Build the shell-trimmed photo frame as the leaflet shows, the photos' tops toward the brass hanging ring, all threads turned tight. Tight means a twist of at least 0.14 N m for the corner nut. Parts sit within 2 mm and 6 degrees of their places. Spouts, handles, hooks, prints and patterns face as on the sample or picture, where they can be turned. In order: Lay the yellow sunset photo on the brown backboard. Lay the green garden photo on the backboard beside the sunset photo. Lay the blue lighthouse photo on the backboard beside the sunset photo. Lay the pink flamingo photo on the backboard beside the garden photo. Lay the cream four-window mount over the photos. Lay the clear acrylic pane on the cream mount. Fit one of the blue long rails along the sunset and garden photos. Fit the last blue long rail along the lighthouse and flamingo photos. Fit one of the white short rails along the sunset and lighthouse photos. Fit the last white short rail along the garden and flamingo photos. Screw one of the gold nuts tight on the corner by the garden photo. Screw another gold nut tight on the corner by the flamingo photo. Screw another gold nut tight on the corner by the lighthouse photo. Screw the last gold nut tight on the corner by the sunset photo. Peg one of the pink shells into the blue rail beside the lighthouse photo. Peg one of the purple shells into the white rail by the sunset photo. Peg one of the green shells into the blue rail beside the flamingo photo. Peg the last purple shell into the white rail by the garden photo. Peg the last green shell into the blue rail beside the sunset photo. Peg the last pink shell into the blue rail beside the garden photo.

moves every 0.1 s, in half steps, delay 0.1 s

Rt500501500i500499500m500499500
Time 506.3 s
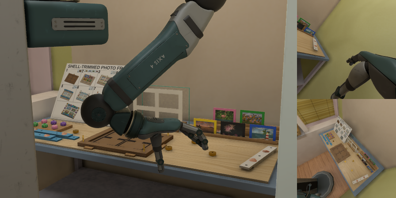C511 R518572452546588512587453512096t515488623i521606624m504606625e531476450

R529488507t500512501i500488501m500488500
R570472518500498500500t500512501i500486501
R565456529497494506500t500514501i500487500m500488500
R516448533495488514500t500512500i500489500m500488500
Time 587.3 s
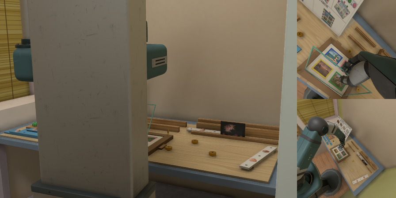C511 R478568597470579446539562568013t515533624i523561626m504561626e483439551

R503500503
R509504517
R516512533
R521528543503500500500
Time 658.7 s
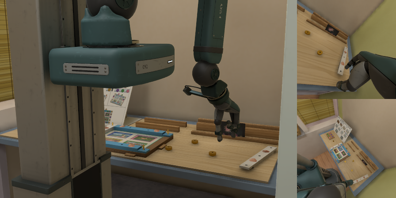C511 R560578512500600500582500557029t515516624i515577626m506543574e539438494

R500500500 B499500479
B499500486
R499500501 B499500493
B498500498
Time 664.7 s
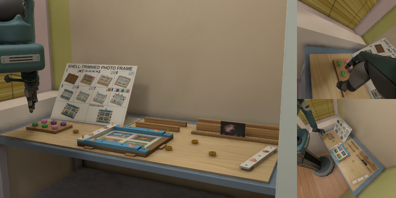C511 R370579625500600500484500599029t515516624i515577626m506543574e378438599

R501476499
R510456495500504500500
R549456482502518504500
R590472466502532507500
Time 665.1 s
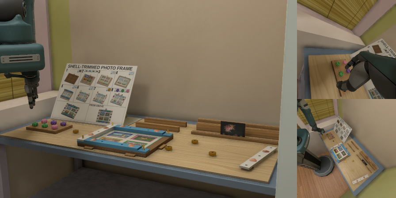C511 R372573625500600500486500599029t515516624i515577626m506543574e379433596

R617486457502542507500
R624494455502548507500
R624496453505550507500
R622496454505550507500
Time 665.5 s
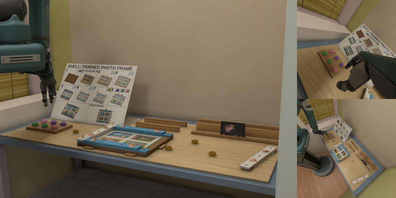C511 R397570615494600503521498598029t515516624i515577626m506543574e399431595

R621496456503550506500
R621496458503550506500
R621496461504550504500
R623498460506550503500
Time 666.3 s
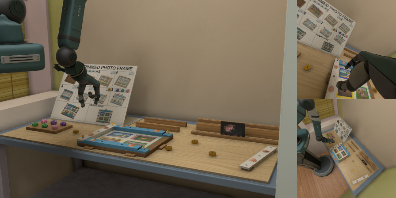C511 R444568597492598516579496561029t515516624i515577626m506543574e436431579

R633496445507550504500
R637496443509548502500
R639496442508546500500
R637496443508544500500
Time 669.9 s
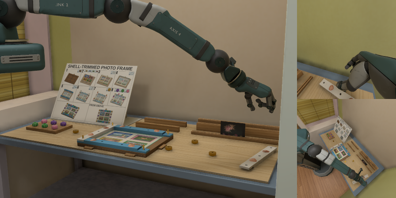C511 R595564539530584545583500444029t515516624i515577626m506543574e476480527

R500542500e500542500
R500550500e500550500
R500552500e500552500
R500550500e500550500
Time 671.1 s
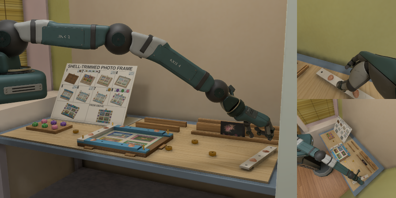C511 R595589539530584545583500444029t515516624i515577626m506543574e476506527

R500526500e503524500
Re501510499
hold
hold
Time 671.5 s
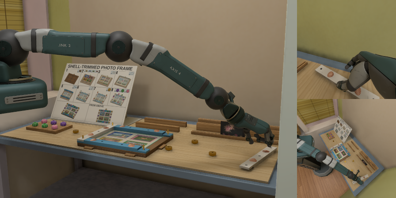C511 R595593539530584545583500444029t515516624i515577626m506543574e476509527

hold
hold
R500480500
R500466500
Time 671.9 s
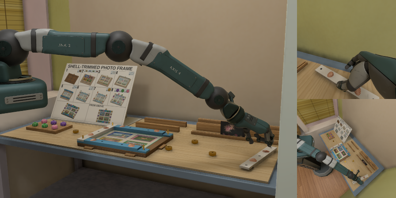C511 R595593539530584545583500444029t515516624i515577626m506543574e476508527

R500494500
R500538500
R500560500
R500552500
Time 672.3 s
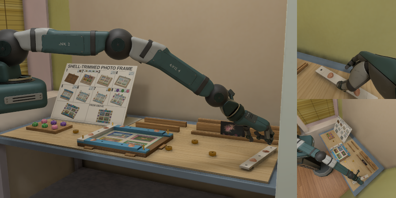C511 R595594539530584544583500444029t515516624i515577626m506543574e476512527

R497530500
hold
hold
R500512500
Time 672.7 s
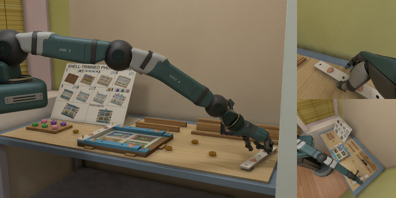C511 R595600539530584545583500444029t515516624i515577626m506543574e475516527

R500522500
R500530500
R500526500
R499518499
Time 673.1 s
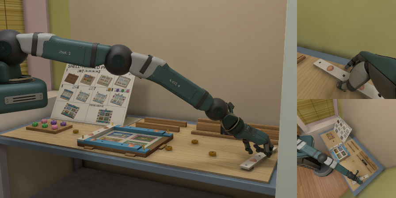C511 R595603539530584545583500444029t515516624i515577626m506543574e475520527

hold
hold
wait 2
Rt500505500i500495500
hold
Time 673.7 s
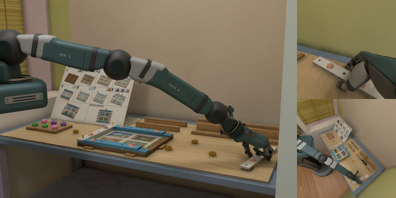C511 R594606539530584545583500444028t515516624i516576626m506543574e474523527

Ri500495500
Rt500504500i500495500
Rt499504500i499495500
Rt499504500i499495500
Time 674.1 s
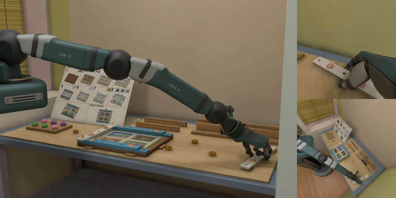C511 R595606539530584545583500444020t516521625i515570626m506543574e474523527

Rt500505500i500494500
Rt500502499i501496499
Rt500507499i501491498m500500498
Rt501511497i502488496m500500497
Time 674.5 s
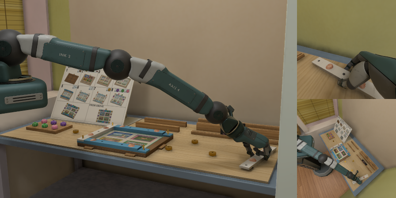C511 R595606539530584544583500444018t516522624i515568626m506543574e474523527

Rt500507498i501493498m500500497
Rt500506499i500495499m500500497
Ri500495499m500500497
Rm500500497
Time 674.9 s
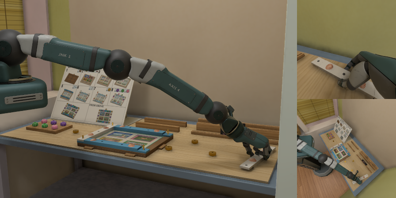C511 R594606539530584545583500444018t515523624i515568625m507543570e474523527

Rm500500497
R500498500
R500486500m500501498e501484501
R500470500e500468500
R500454500e500454500
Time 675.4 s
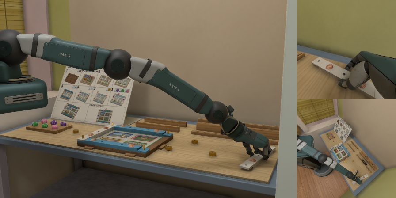C511 R595604539530584545583500444018t515523624i515568625m507544566e475520527

R499446499e503444500
R500442500e500436500
R500448500e500444500
R500454500e500454500
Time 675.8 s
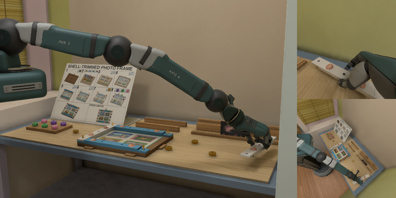C511 R595593539530584545583500444018t515523624i515568625m507544566e475508527

R500460500e497460500
R500458500e500458500
R499460501e500460500
R500458500e500458500
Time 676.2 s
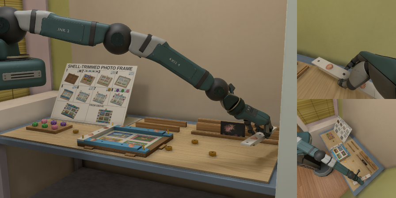C511 R595585539530584545583500444018t515523624i515568625m507544566e475502527

R500464500e497464500
R500468500e499470499
R500478500e497482500
Re497496500
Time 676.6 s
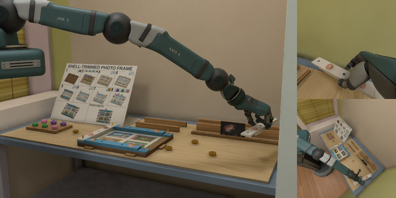C511 R595577539530584545583500444018t515523624i515568625m507544566e475493527

hold
hold
R500498500
hold
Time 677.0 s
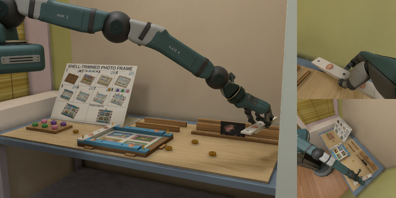C511 R595576539530584545583500444018t515523624i515568625m507544566e475494527

R500490500
R500472500
R492458503
R472456513501500499500t501506499i501494499m500500499
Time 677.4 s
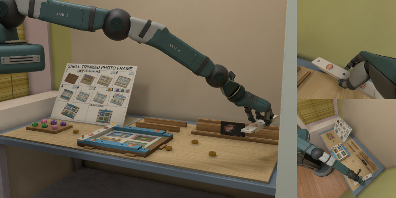C511 R595574539530584545583500444018t515523624i515568625m507544566e475491527

R447472523501498499500
R424494531501496499500
R410514537501496499500t501508498i501492498m500500499
R404524540503496500500t501509498i501491498
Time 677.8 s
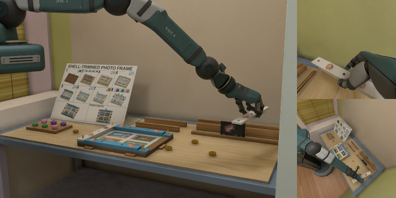C511 R585568543531583546584499445018t515523624i515568625m507544565e475471529

R405524543503494500500t501510498i501490497m500501498
R405524543503494500500t501511498i501488497
R405524543504494498500t502513498i502487497
R405524543504494498500t501513497i502488497
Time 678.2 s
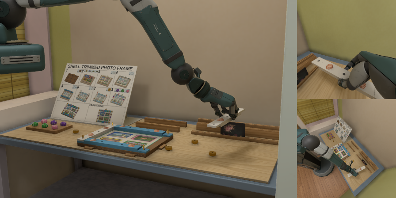C511 R563574552530582549586499448018t516523624i515567625m507545563e473459534

R406524542503492500500
R407522543503492500500
R407522543504492498500
R405524543504492498500
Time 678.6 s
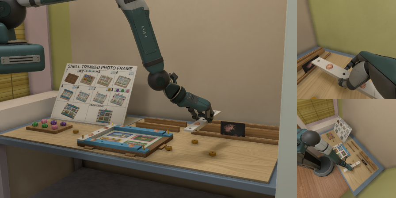C511 R544578560529580552588499453018t516524624i515567625m507545563e471456539

R405524543504490498500
R405522543503490500500t501508498i501491498
R405522543503488500500t501507499i501493499
R407524543504488498500t501506499i501494499
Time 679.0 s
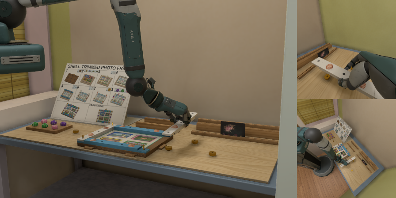C511 R524583568526579555591499458018t516523624i515567625m507545563e470457546

R413524540504488498500i501494499m500500501
R425526535503490500500t500505499m500499501
R445526526503492500500
R471526514m500500501
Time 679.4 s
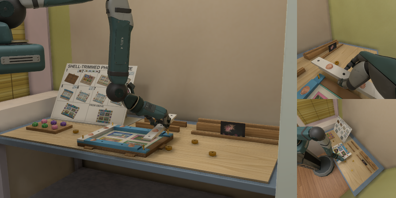C511 R509587575523578558594499465018t516523624i515568626m507545564e469461552

R489520506
hold
hold
hold
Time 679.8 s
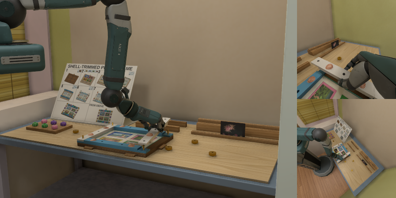C511 R505591577522577560594499466018t516523624i515568626m507545565e469465554

R499504501
R496508502500498500500
R496506502
R499502501
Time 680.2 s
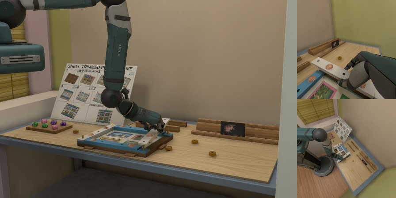C511 R504592577522577560594499467019t516523624i515568626m507545565e469466554

R500506500
R500510500500500500500
R500512500
R500512500
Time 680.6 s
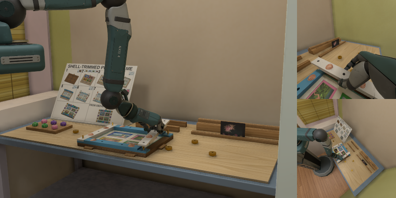C511 R504593577522577560594499467019t516523624i515568626m507545565e470468555

hold
hold
hold
R499510499
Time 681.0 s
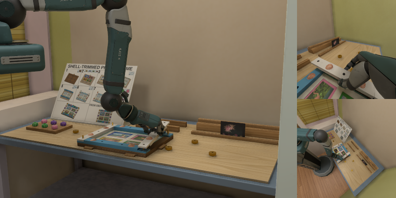C511 R504595577522577560594499467019t516523624i515568626m507545565e470469555

R500520497503502500500
R504520496508506497500
R507510495514510494500
R505504494514510494500
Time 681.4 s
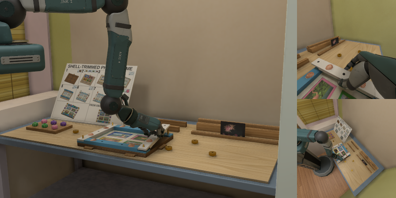C511 R505598577525575562593499464019t516523624i515568626m507545565e470474554

R505500494511508497500
R503500497507504498500
R501500499
hold
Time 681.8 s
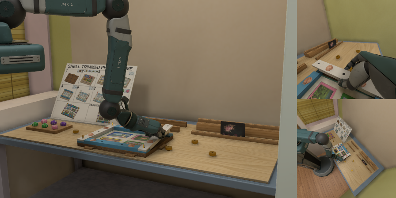C511 R506598576530570566592499460018t515523624i515568626m507545565e471476554

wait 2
R500500500500500500500
R500502500
R500506500
R500510500
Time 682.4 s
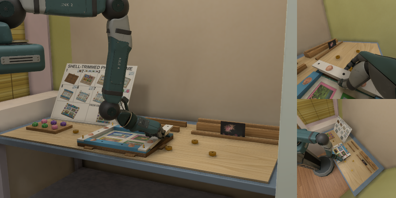C511 R506599576530570565592499460019t516523624i515568626m507545565e471477554

R500510500
hold
hold
hold
R501508499
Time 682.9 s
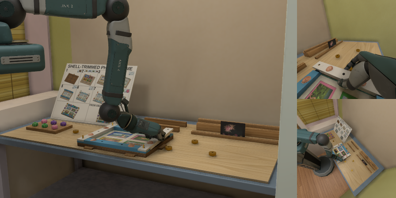C511 R506600576530570565592499460019t516523624i515568626m507545565e471478554

R501516499
R500514500
hold
hold
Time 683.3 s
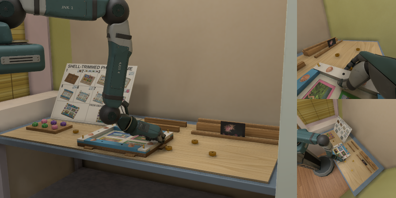C511 R506602576530570565592499460019t516522624i515568626m507545565e471480554

Ri500495499
Rt500502500i500498500
Rt500499500i500501500
Rt500497500i500503500
Rt500495500i500505500
Rt499492500i500510500m500499504
Rt499491500i500507500m500499507
Rt499493500m500499507
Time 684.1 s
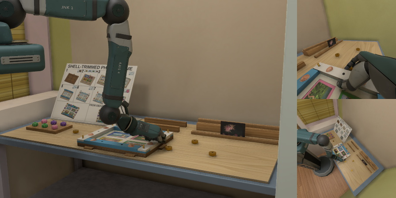C511 R506602576530570565592499460029t516516624i515576626m507544567e471480554

Rt499495500m500500505
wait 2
Rm500500501
Rt498500500
Rt498501500
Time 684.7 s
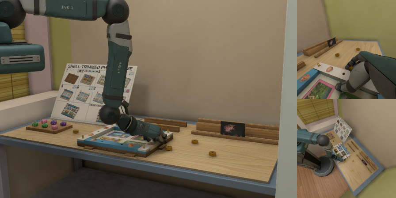C511 R506602576530570566592499460035t516511624i515578626m507544574e471480554

R501498499
R501482499t498502500
R501464499
R500448500t501504500
R500444500
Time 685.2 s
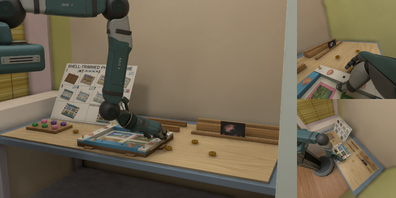C511 R506597576530570565591499460033t514513624i515578626m507544574e471477554

R503444500493496499500t501503500
R506452500484490497500
R507474498473482494500
R510494498464476495500
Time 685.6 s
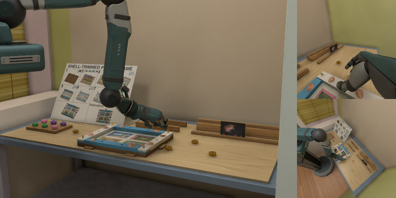C511 R507587575527576560594493466030t515516624i515578626m507544574e469463553

R513504498462474495500
R514506496462472495500
R511508497462472495500
R511506497462470495500
